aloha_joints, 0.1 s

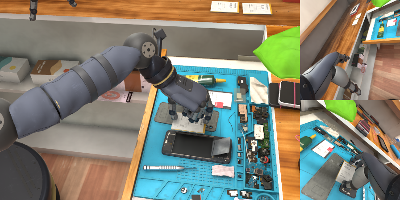R joints 20 45 -16 82 17 -71 58, 562 -506 719, 1 0 -100, 67 -74 0, 40, tips 15 9 124, 15 82 126, 6 46 63, -10 43 56, -22 41 51. L joints 32 -8 -54 112 -10 -115 50, 435 -73 866, 0 0 -100, -100 0 0, 96, tips 15 12 123, 21 -106 124, 4 -106 125, -13 -107 122, -28 -104 102. Torso joints 630. Camera 177 -951 1338, 38 62 -69, 82 -57 -6
[0.553, -0.134, -0.939, 1.959, -0.169, -2.007, 0.866, 1.00, 0.015, 0.012, 0.123, 0.021, -0.106, 0.124, 0.004, -0.106, 0.125, -0.013, -0.107, 0.122, -0.028, -0.104, 0.102, 0.347, 0.787, -0.286, 1.431, 0.291, -1.236, 1.016, 0.42, 0.015, 0.009, 0.124, 0.015, 0.082, 0.126, 0.006, 0.046, 0.063, -0.010, 0.043, 0.056, -0.022, 0.041, 0.051, 0.630]

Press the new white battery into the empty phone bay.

[0.553, -0.133, -0.939, 1.959, -0.169, -2.007, 0.866, 1.00, 0.015, 0.012, 0.123, 0.021, -0.106, 0.124, 0.004, -0.106, 0.125, -0.013, -0.107, 0.122, -0.028, -0.104, 0.102, 0.291, 0.831, -0.246, 1.421, 0.329, -1.186, 0.998, 0.26, 0.016, 0.023, 0.123, 0.016, 0.069, 0.124, 0.006, 0.045, 0.064, -0.010, 0.043, 0.056, -0.021, 0.041, 0.051, 0.630]
